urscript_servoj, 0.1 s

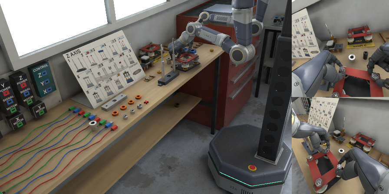R joints -34 15 21 81 33 -65 -11, 460 54 79, -24 47 -85, 89 46 0, 7, tips 14 31 125, 16 62 125, 7 44 63, -10 41 57, -22 41 52. L joints -52 -4 42 103 -8 -61 45, 472 157 79, 14 -28 -95, -89 -45 0, 7, tips 15 -32 124, 16 -63 126, 7 -44 63, -9 -42 56, -22 -42 51. Torso joints 670. Base. Camera -336 1414 698, 56 -65 -51, -79 -61 -8
servoj([-0.5881, 0.2563, 0.3638, 1.4087, 0.5691, -1.1332, -0.1861]) # right
rq_move(236) # right
set_thumb([0.014, 0.031, 0.125]) # right
set_index([0.016, 0.062, 0.125]) # right
set_middle([0.007, 0.044, 0.063]) # right
set_ring([-0.010, 0.041, 0.057]) # right
set_little([-0.022, 0.041, 0.052]) # right
servoj([-0.9016, -0.0674, 0.7304, 1.7914, -0.1449, -1.0599, 0.7858]) # left
rq_move(236) # left
set_thumb([0.015, -0.032, 0.124]) # left
set_index([0.016, -0.063, 0.126]) # left
set_middle([0.007, -0.044, 0.063]) # left
set_ring([-0.009, -0.042, 0.056]) # left
set_little([-0.022, -0.042, 0.051]) # left
set_torso([0.670])
set_base([0.000, 0.000, 0.0000])

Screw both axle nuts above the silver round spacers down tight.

servoj([-0.4839, 0.4526, 0.3765, 1.1664, 0.6401, -1.3930, -0.5732]) # right
rq_move(230) # right
set_thumb([0.014, 0.029, 0.125]) # right
set_index([0.016, 0.063, 0.126]) # right
set_middle([0.007, 0.044, 0.064]) # right
servoj([-0.9441, -0.0093, 0.6352, 1.7526, -0.4710, -1.2194, 1.2659]) # left
rq_move(231) # left
set_thumb([0.016, -0.030, 0.124]) # left
set_index([0.015, -0.064, 0.126]) # left
set_ring([-0.009, -0.043, 0.056]) # left
set_base([0.000, 0.000, -0.0002])
